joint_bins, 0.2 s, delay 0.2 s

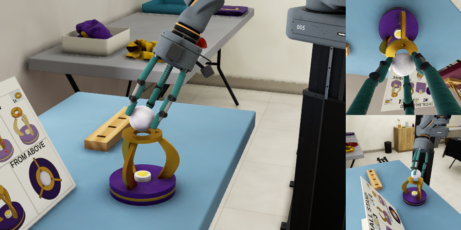R joints -47 73 52 102 -44 -5 11, 649 -103 191, 46 -16 -87, -13 96 -25, 58. Torso joints 877. Camera 1404 788 614, -65 -68 -34, -73 69 2

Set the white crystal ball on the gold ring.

124 133 132 125 129 127 126 97 128
